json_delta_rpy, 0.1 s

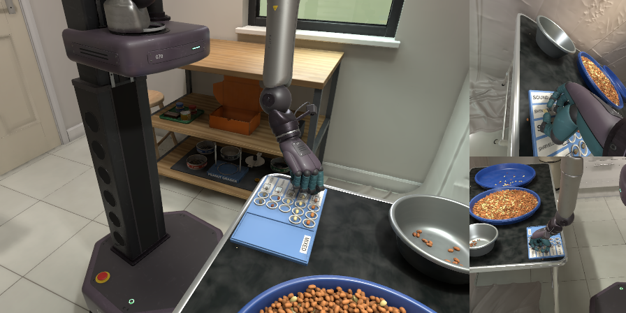R 484 103 11, 2 -2 -100, 94 -35 2, 3, tips 17 33 106, 18 60 108, 7 43 74, -10 40 66, -21 39 60. Base. Camera 713 -513 486, -50 70 -51, 81 59 1

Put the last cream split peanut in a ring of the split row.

{"arm": {"position": {"x": -0.1, "y": 0.6, "z": -0.3}}}
